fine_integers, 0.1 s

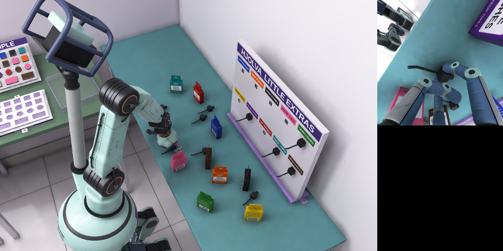R 297 144 838, 18 4 -98, 96 21 19, 27, tips 0 29 102, 18 5 144, -18 5 144. Base. Camera -35 -839 2231, 26 59 -76, 91 -42 -2
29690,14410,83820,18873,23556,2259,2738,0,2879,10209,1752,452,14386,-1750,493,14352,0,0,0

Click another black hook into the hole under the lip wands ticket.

29912,14384,84120,18873,23555,2261,1254,0,2869,10215,-219,272,13444,195,305,13414,20,-1,3
